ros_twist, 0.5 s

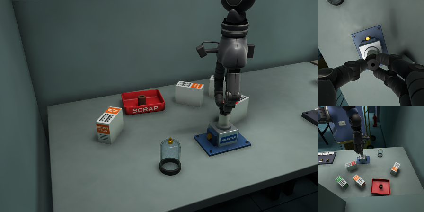R 499 47 129, 0 -1 -100, 78 -62 0, 12, tips 0 -18 176, 15 18 178, -15 15 178. Camera 85 582 482, 70 -53 -48, -61 -79 -1

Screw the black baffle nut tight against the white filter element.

twist: {linear: {x: 0.001, y: -0.001, z: -0.017}, angular: {x: 0.00, y: 0.00, z: 0.00}}
gripper: {position: 0.000}
thumb: {thumb_x: 0.000, thumb_y: 0.000, thumb_z: 0.000}
index: {index_x: 0.000, index_y: 0.000, index_z: 0.000}
middle: {middle_x: 0.000, middle_y: 0.000, middle_z: 0.000}
